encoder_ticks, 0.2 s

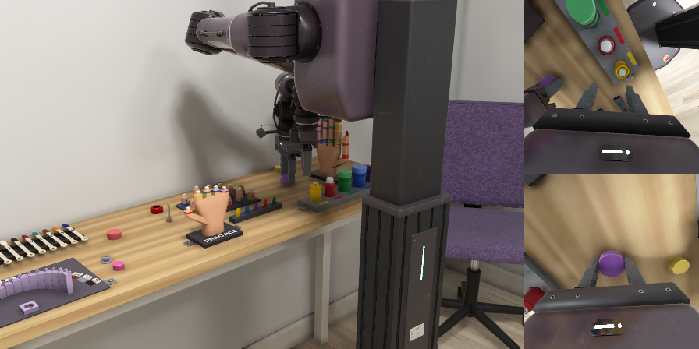R joints 84 23 -118 88 -59 -6 80, 460 -103 790, 1 0 -100, 97 -25 1, 47. L joints 89 1 -111 107 -70 -8 73, 301 -49 866, 0 0 -100, -85 53 0, 52. Torso joints 761. Base. Camera -920 921 1364, 79 -53 -31, -56 -83 -1
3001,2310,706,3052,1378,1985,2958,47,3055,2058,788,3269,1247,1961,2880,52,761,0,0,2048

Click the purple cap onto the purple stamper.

3050,2344,738,3121,1322,2001,2987,36,3065,2188,775,3336,1255,1943,2919,52,761,0,0,2048
